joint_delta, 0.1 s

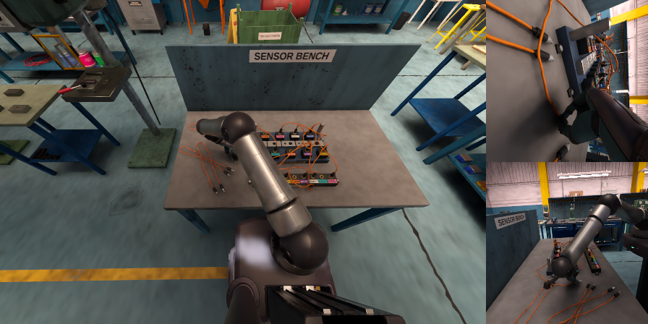R joints -30 72 8 55 146 -96 -74, 509 200 19, -53 -17 -83, 30 -95 0, 2, tips 15 35 124, 16 59 126, 6 44 64, -10 42 57, -22 41 52. Torso joints 750. Base. Head 0 57. Camera 13 156 762, 54 0 -84, 0 -100 0

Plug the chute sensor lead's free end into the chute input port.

R502483503507499492496498t501507498i501492497m500500499r500500500l500501499 B500500500
